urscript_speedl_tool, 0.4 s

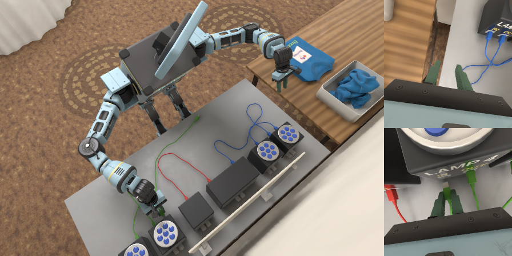R -203 1177 177, 22 93 -29, -80 0 -60, 15. L 457 1071 816, 21 94 -27, -79 0 -61, 36. Base. Camera 1233, -4 88 47, 100 4 0

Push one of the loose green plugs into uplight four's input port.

speedl(in_tool([0.024, 0.003, 0.016, 0.00, 0.00, 0.00]), a=5) # right
rq_move(255) # right
speedl(in_tool([0.000, 0.000, 0.000, 0.00, 0.00, 0.00]), a=5) # left
rq_move(172) # left
set_base([0.000, 0.000, 0.000])
